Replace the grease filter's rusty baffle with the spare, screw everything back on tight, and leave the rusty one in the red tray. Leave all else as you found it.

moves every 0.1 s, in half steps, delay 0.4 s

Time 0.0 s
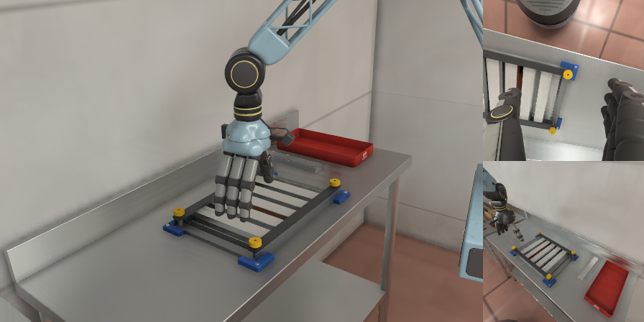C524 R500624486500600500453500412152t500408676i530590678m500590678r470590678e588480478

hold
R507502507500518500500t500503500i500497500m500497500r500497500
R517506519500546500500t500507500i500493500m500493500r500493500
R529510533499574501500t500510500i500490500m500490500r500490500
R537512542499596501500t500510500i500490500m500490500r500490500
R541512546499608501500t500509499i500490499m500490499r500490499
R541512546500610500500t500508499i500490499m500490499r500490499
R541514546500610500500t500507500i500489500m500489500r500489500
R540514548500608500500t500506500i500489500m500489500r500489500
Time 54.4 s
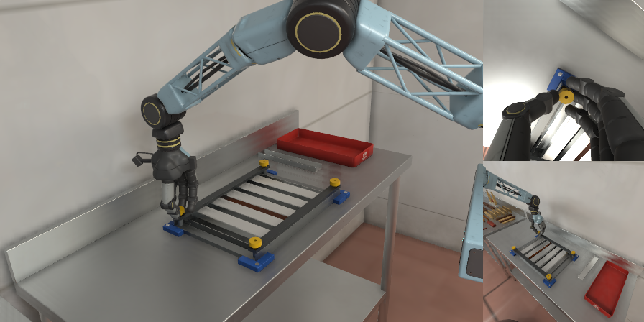C524 R451652521501600504514496599022t500481675i530513676m500526679r470514676e535526463

R501498501497404500500i500501500
R501498501497404500500t500508497m500486496
R501498501497404500500i500502501m500487497r500501501e514492543
R501498501500404500500t500508498m500486496
R500498503500404500500
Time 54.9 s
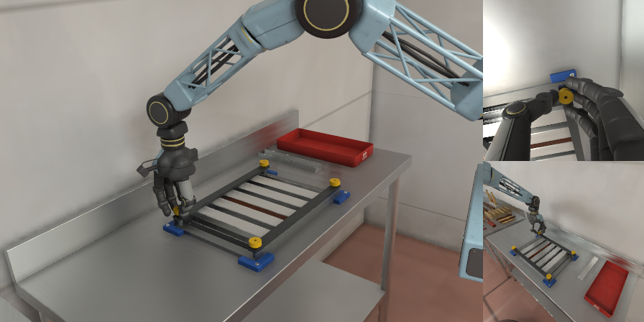C524 R452652521498600504434496575022t500480675i530512676m500526679r470513676e540520473

R500498503500402500500t500507497m500489496
R500498503499400499500t500505498i500501500m500490497r500501500
R500498503499400499500t500504499i500502501r500502501
R498498504497400500500t500503499i500503501m500491498r500503501
R497496503499400501500
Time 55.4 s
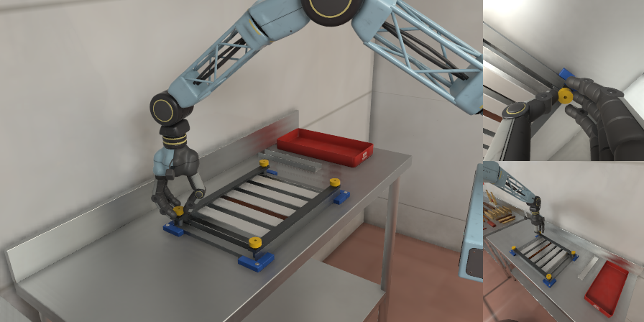C524 R452651522496600501400496499022t500479676i530513676m500525679r470514677e544518485

R497496503500400500500t500503499
R497498503500400500500m500492497
R497498503500402500500
R497498503500402500500t500505499m500491497
R496498501500400500500t500505498m500490497r500499500
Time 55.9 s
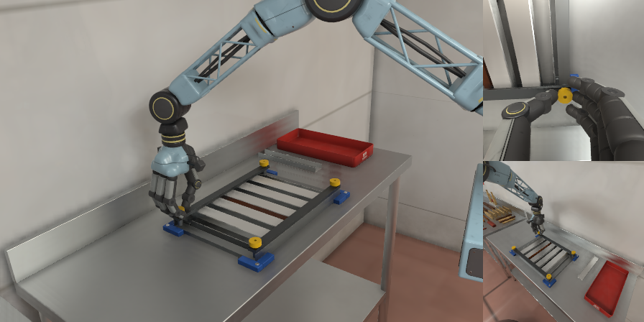C524 R451651522498600497438496422023t500478676i530516677m500525679r470517678e547520498

R496498501500400500500t500506498i500499500
R497498500499400501500t500505498m500491497
R497496500500400500500t500504499
R496496498500400500500t500503499i500501500r500501500
R496498496500406500500e503514519
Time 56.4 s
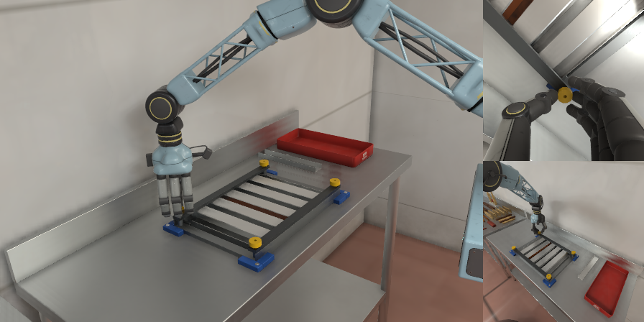C524 R450651523501600497522497402023t500478676i530516677m500525679r470517678e549524508

R497498497500418500500t500502499m500491498
R499496499500438500500t500503499
R500498500500466500500t500505498i500499499m500489496r500499499
Rt500507497i500498499m500488496r500498499
hold
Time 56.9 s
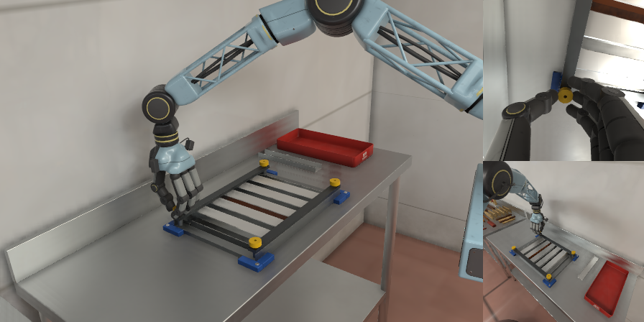C524 R450651522503600499589496455023t500479676i530516677m500525679r470517678e550529515

Rt500509497i500498499m500487496r500498499
Rt500512496i500496499m500484495r500496499
R500496500
R499490499500504500500
R499482493500514500500t500509497i500499500m500486496r500499500
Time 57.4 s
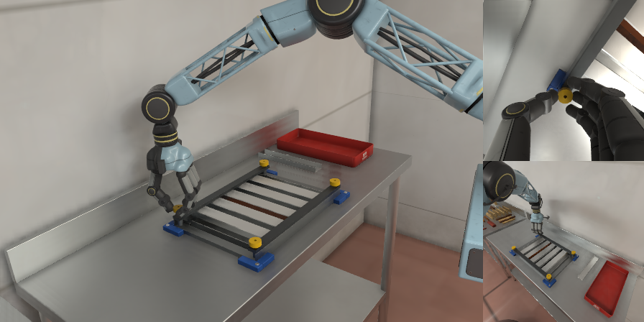C524 R450650522504600500598496483023t500479676i530515677m500525679r470516677e550530517

R495480486500532500500t500507498i500502501m500487497r500502501
R494484478500560500500t500504499i500503501m500489497r500503501
R493490474500582500500t500502499i500504501r500504501
R495494473500592500500t500502499i500504501m500491497r500504501
R493496471500594500500t500502499
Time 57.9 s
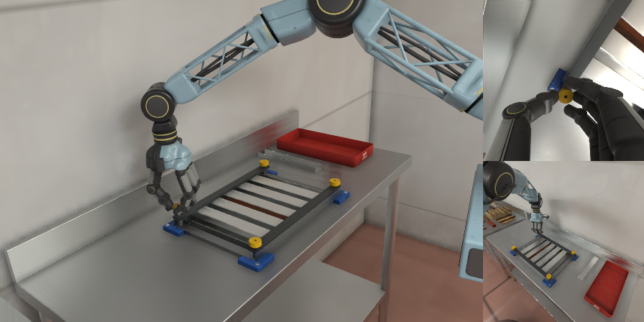C524 R449648522504600499598496479022t500480675i530511676m500526679r470512676e551529516

R493496471500594500500t500505498i500501500m500490497r500501500
R495498470500594500500t500509497i500498499m500489496r500498499
R495498470500596500500t500514495i500495499m500486496r500495499
R493500471500596500500
R493500471500594500500i500497499r500497499
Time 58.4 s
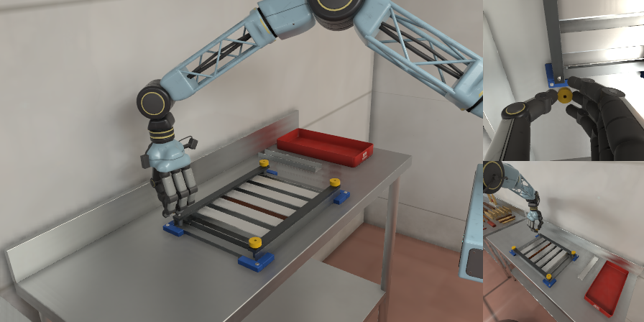C524 R448646515502600497562497421023t500478676i530516677m500525679r470517677e549524508

R493502471500594500500t500510497i500499500m500486496
R493502471500596500500t500506498i500502500m500488496r500502500
R493504471500596500500t500503499i500503501m500489496r500504501
R495506473500594500500t500502500i500504502m500490497e485492438
R495508473500594500500i500503501r500503501
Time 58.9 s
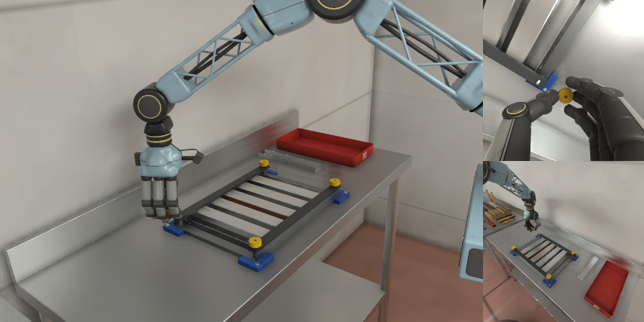C524 R446646508499600497482497402022t500481675i530512676m500526680r470513676e546520496

R493512474500596500500t500505499i500501501m500488497r500501501
R497520481500596500500t500505498m500490497
R499524487500596500500t500504498i500501500m500492497r500501500
R499528493500596500500m500493498r500501500
R499530496500598500500t500503499
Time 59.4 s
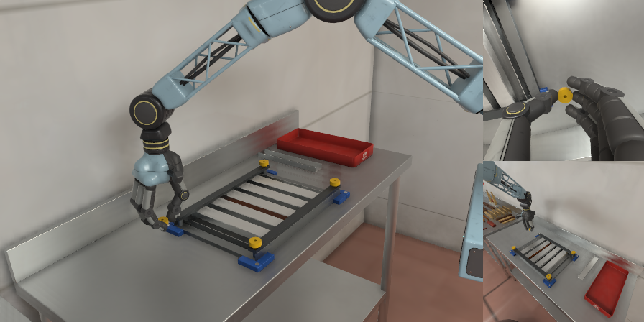C524 R444647501497600498414496449023t500478676i530515677m500525679r470516677e543518481

R499526499501586499500t500505499m500491498
R501522499501568499500t500508497i500498499m500490497r500498499
R500524500501542501500t500513496i500496499m500488497r500496499
R501532501501518501500t500512496m500488496
R501534501500504500500t500510496
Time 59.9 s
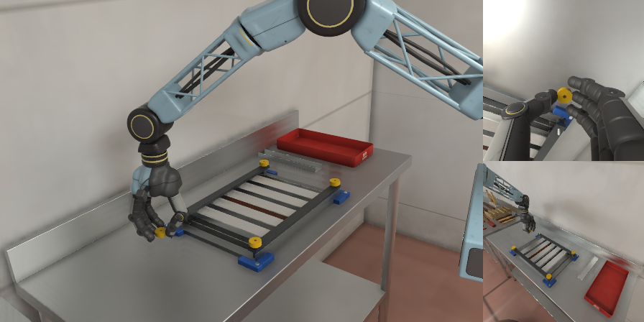C524 R443653498497600501406497533023t500478676i530516677m500525679r470517677e539521469

R500528500t500507497i500501500m500489496r500501500
R500514500t500504499i500502501m500490497r500502501
Rt500502499i500503501r500503501
hold
hold
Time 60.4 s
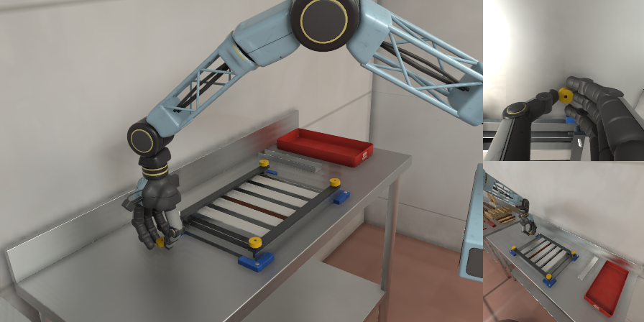C524 R443661497498600502422497563022t500480676i530513676m500526680r470513676e535526464

R500502500m500489497
Rt500502500m500495499
R499502501t500501500m500501500
R499502501t500499500
R499502501i500501500m500501500r500501500
R499502501t500499500i500502500m500501500r500502500
R499500501t500498500i500503500m500502500r500503500
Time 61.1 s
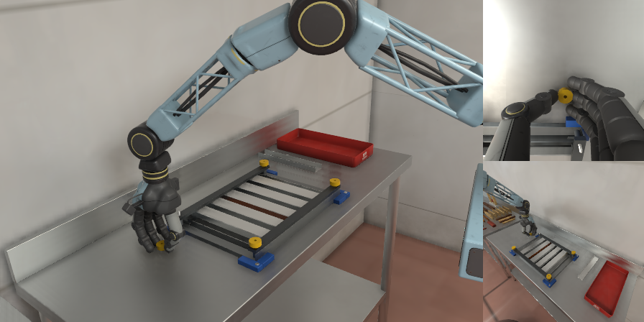C524 R443662498497600502422497563023t500479676i530515677m500526679r470516677e535527465

R499496501t500494500i500507500m500506499r500507500
R500480500t500490500i500511501r500510501
R500462500t500492500m500502499
R501438501t500496500m500499499
R502428509499502499500i500503500m500497499r500503500
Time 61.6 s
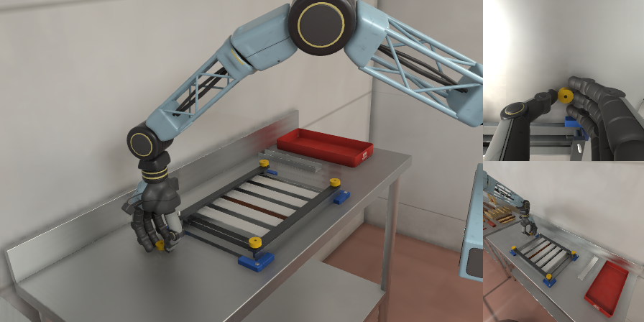C524 R443662498498600502422497563027t500478676i530517677m500528680r470518677e534527465

R516432539m500497500
R530448573497500497500
R538472594e517482544
R540490596497500497500m500499500
R536504583
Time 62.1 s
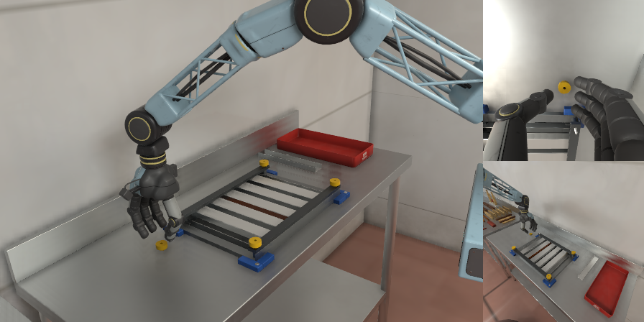C524 R443651498498600502422497563038t500469676i530527678m500531678r470527678e538522465

R528508571
R522510555
R516516539
R510516520
R504512507
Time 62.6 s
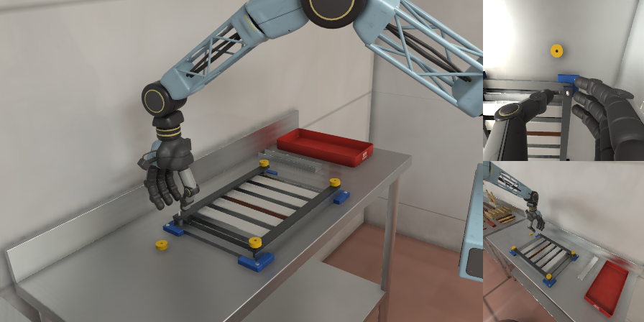C524 R452645519499600500422499563036t500469676i530528678m500529678r470528678e542517475

R500506500
hold
hold
R500500500499500499500
hold
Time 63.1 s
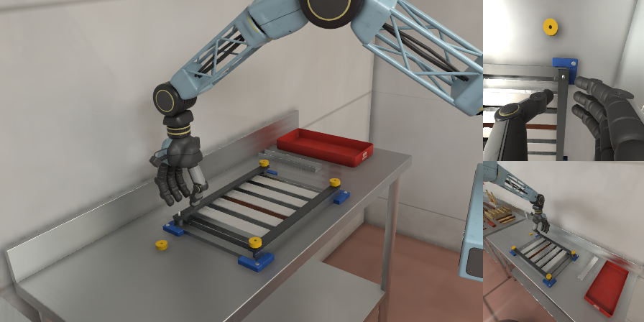C524 R455648528500600500422500563036t500469676i530528678m500529678r470528678e542518480

hold
R501512501
R501524501
R500534500
R501530499
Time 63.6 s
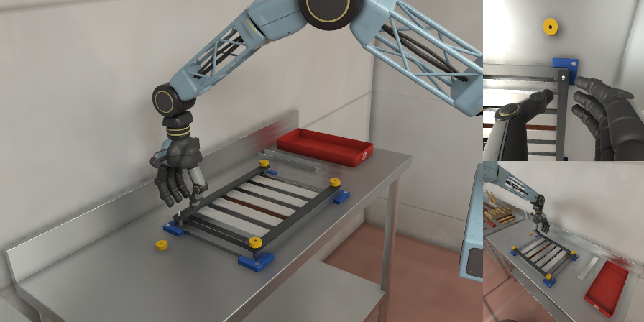C524 R455648528500600500422500563036t500469676i530528678m500529678r470528678e542519481

R501524499
R500516500
R500508500
R500502500
hold
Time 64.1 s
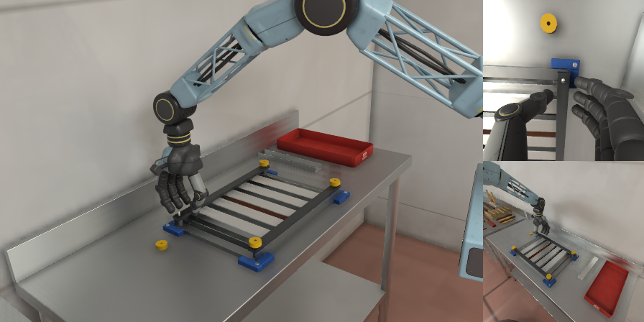C524 R455654528500600500422501563036t500469676i530528678m500529678r470528678e540522481

hold
Rt500503500i500497500m500496500r500497500
Rt500505500i500495500m500494500r500496500
Rr500496500
Rt500505500i500495500m500494500r500496500
Rt500505500i500495500m500494500r500496500
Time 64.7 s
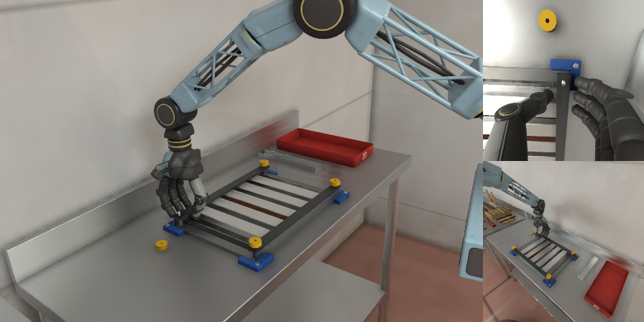C524 R455656528500600500422501563036t500469676i530528678m500529678r470528678e540523482

Rt500505500i500495500m500494500r500496500
Rt500501500i500495500m500498499r500496500
Rt500499500i500500499m500500499r500496500
Ri500501500m500500499r500495500
Rt500508497i500496499m500495499r500498499
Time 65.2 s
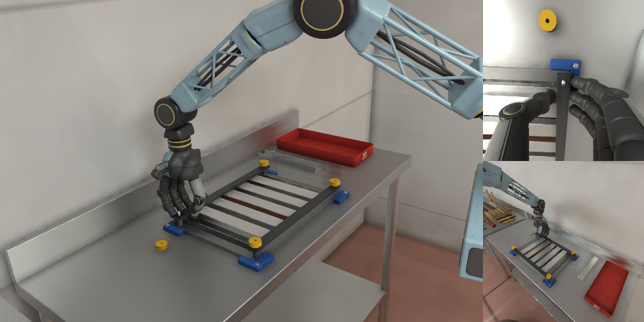C524 R455656528500600500422500563022t500476676i530521678m500521679r470523678e540523482

Rt500523490i500488496m500488496r500491496
Rt500536482i500481493m500481493r500484493
Rt500538480i500479492m500479492r500481492
Rt500536481
Rm500479491
Ri500479491
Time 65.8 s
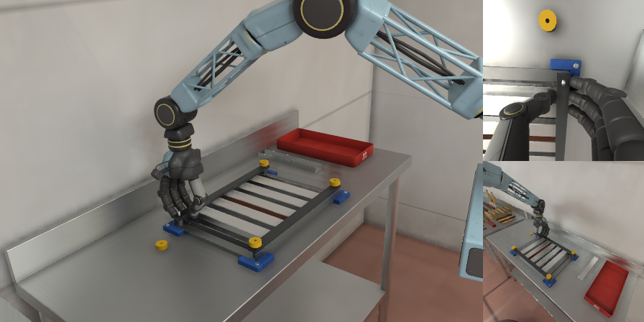C524 R455656528500600500422500563018t500477675i530519678m500519678r470519678e540523482

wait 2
R500494500
R501488501499498501500
R501482501496498504500
R503478503496500504500
R503480503496500504500
R501482501496500504500
R500488503
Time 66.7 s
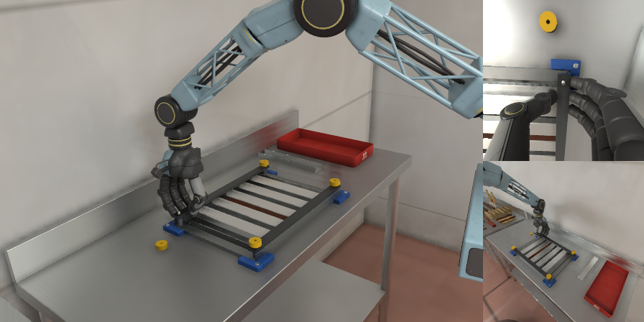C524 R455655528499600499422500563017t500478675i530519678m500519678r470519677e540522482

R497492503497500500500
R491496508499504499500
R484498515499508499500
R473500524501510499500
R467506529501514499500
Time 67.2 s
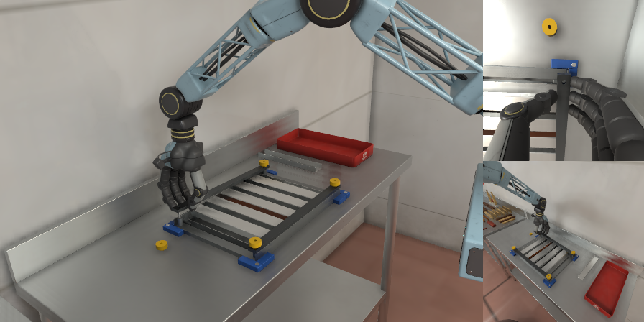C524 R455651528496600496422500563017t500478675i530519678m500519678r470519677e543519485

R466512531502514496500
R472516525503512495500
R481520517506508495500
R490518509506504495500
R497514503
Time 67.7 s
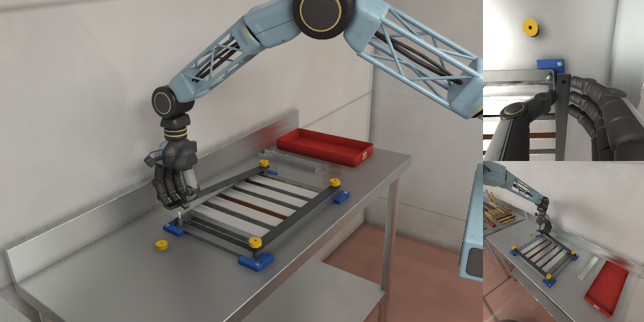C524 R449652534496600496429500570017t500478675i530518678m500519678r470519677e540524486

R499510499503500497500
R500504497
Rt500535482m500478491r500481492
hold
hold
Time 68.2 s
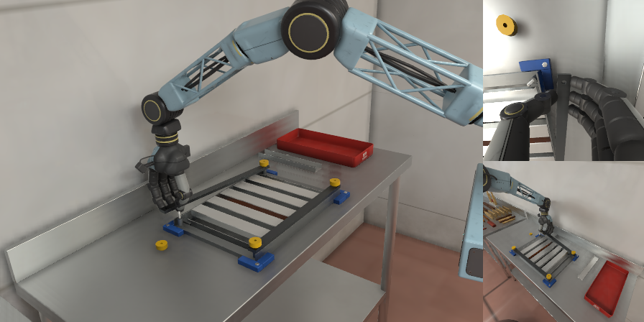C524 R446657537501600500432501574017t500478675i530519678m500519678r470519677e535533486

R501498501t500527488i500484494m500484494r500485495
Rt500509496i500494498m500494498r500495498
R501496501t500499500i500501500m500501500r500501500
R500490500
R500474500i500501500m500501500r500501500
R501458499500504500500t500500499i500501500r500501500
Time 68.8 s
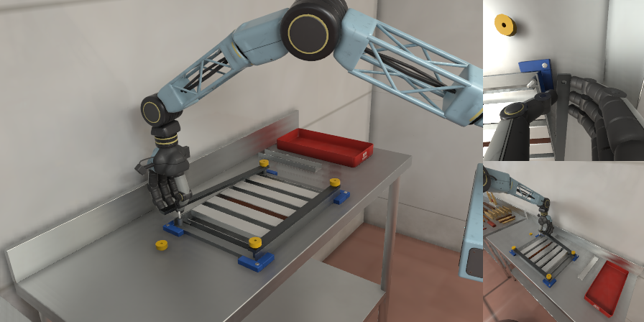C524 R446657537501600501432500574017t500478675i530519678m500519678r470519678e534534486

R506448495500524500500t500498500i500503500m500503500r500503500
R513450488500548500500t500493500i500508500m500508500r500507500
R532464466500572500500t500489501i500511500m500511500r500510500
R550478448503588500500t500488501i500512500m500512500r500512500e519450425
R563490436501596499500e521450412
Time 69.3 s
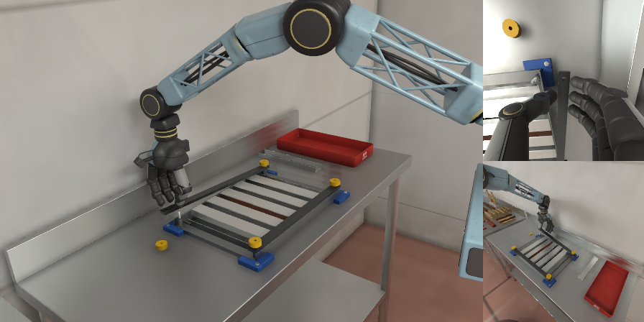C524 R446651537501600501434500575021t500476675i530521678m500521678r470521678e535531485

R565496434501596499500
R566500436501596499500
R566500436501596499500
R565500434501598499500
R563500436501598499500
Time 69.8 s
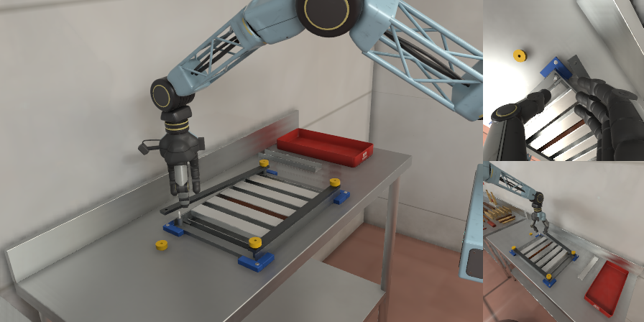C524 R457644526501600501499499600047t500464676i530534678m500534678r470534678e540520471

R563498436501596499500
R565500434500596497500e524488412
R566500436500596497500
R565500434502596496500
R563498436502598496500
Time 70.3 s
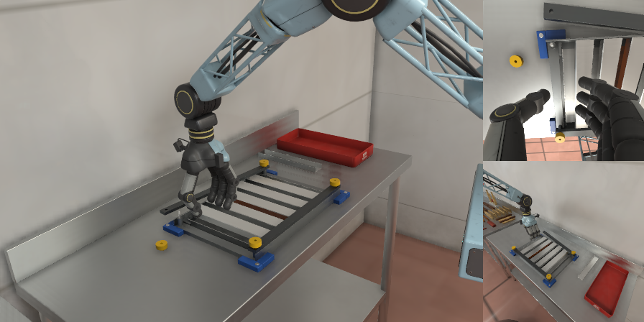C524 R474644509501600501576499565049t500463676i530535678m500535678r470535678e547510450

R562500437500594497500
R559502443500586497500
R551504452500574497500
R538506464499558499500
R524508476499540499500
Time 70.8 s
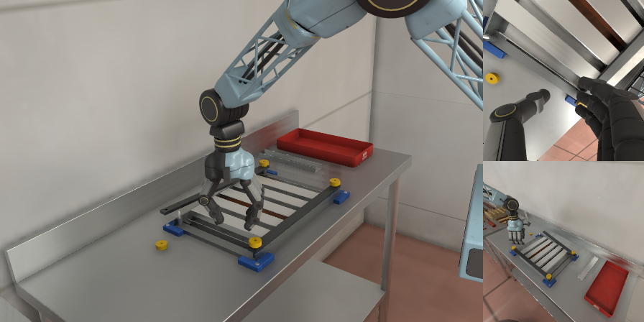C524 R490644492502600500599498483049t500463676i530535678m500535678r470535678e554507428

R512508489499522499500
R506506495500510497500e495512486
R501504499e493516483
R500502500500502500500e494514484
Re496508493
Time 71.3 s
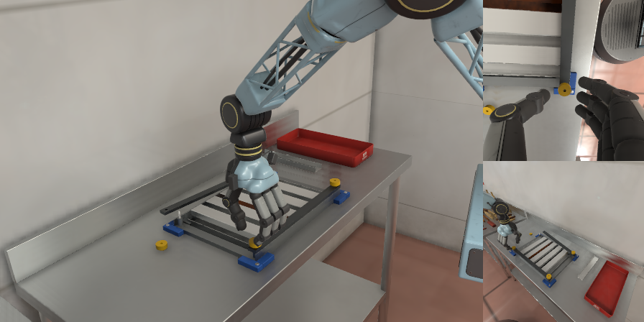C524 R501645482502600498576497435049t500463676i530535678m500535678r470535678e561506415

hold
hold
R500508500t500501500i500499500m500499500r500499500
R499518501500498500500t500505500i500496500m500495500r500496500
R499524501t500508500i500492500m500492500r500492500
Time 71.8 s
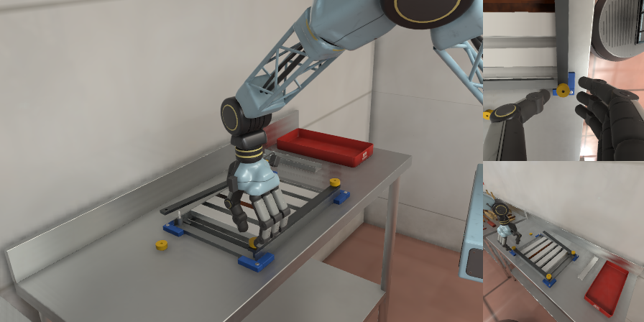C524 R501646482503600498574497433049t500463676i530535678m500535678r470535678e560508412

R499522501t500511500i500490500m500490500r500490500
R500516503500498500500t500512500i500488500m500489500r500489500
R500510503t500511500i500489500m500489500r500489500
R500506500t500502499i500499500m500499500r500499500
R500502500500498500500t500504498i500500499m500496498r500500499
Rt500509495i500499498m500493496r500499498
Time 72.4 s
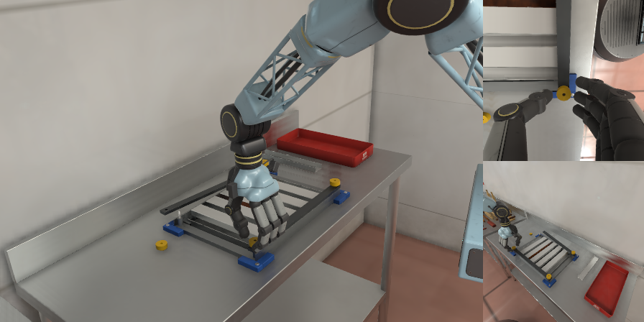C524 R500650482503600498575497433036t500469676i530529678m500528678r470529678e557511412

Rt500511495i500497498r500497498
R500500500t500512496i500495499m500489497r500495499
R500500500500498500500
hold
R501500499500494500500m500488497r500498500
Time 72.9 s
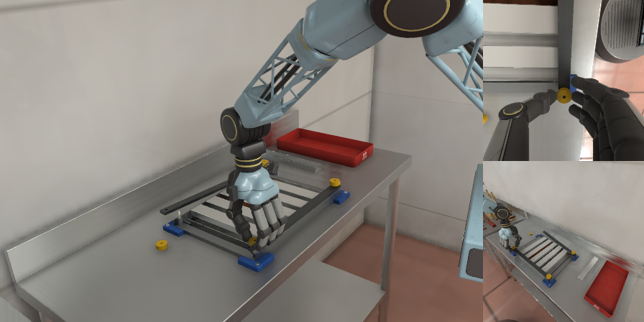C524 R500652482503600498576496435025t500476675i530521677m500525678r470522677e557511413

R501500499500472500500i500499500m500487497
R500500497499444501500i500499500
R500500497499418501500
R500500497500402500500
R500500497500396500500e511472536
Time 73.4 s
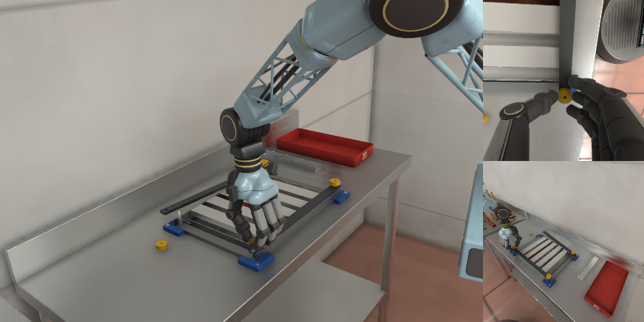C524 R500652483503600498577496436024t500478674i530516676m500526678r470517676e556511413

R502500496500394500500
R502500496500394500500
R502500496500392500500
R502500496499392499500
R504500496497390500500
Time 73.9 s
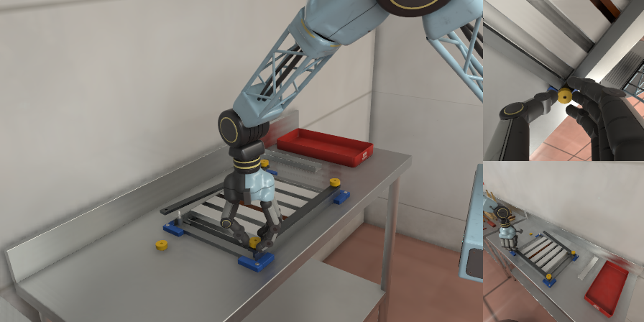C524 R500652482504600500600496501024t500478675i530516676m500526678r470516676e559505421

R504500496499390501500
R506500498499390501500
R507500499500390500500
R508500501499392499500i500499500m500486496r500499500
R508500501497394500500
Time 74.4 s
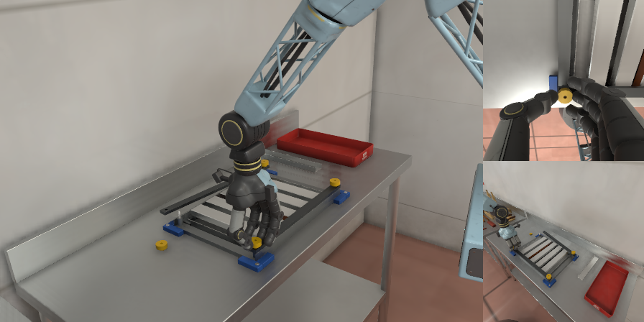C524 R500652481503600503557496582024t500478675i530516676m500526679r470516676e562498433

R507502502497394500500
R508500503497394500500
R507500505500396500500
R505502506499396499500
R505502506499396499500e509496556
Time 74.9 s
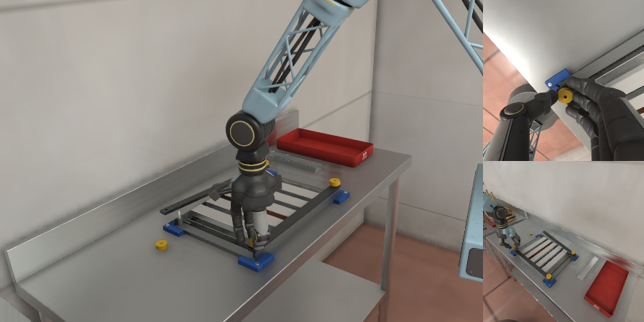C524 R501652481499600504465496594024t500479674i530515676m500526679r470516676e566492448

R504500507499396499500t500510497m500484496e511498557
R504500507497396500500e509498559
R502502509497394500500e506502561
R499502508499394499500e505504563
R498502507500392500500
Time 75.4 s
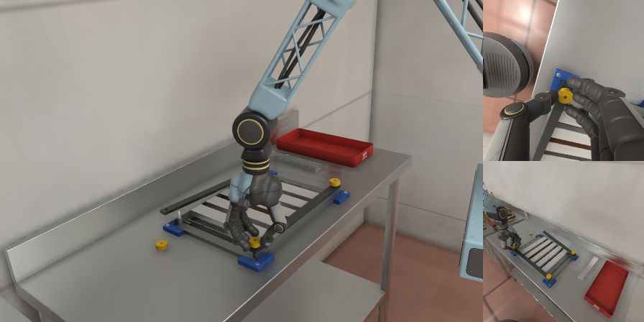C524 R502652481497600501404497528024t500479674i530515676m500527679r470515676e570489462

R498502507500392500500
R497502505500392500500
R496502504499392499500i500499500m500483495r500499500
R494502505499390499500
R496502504500390500500
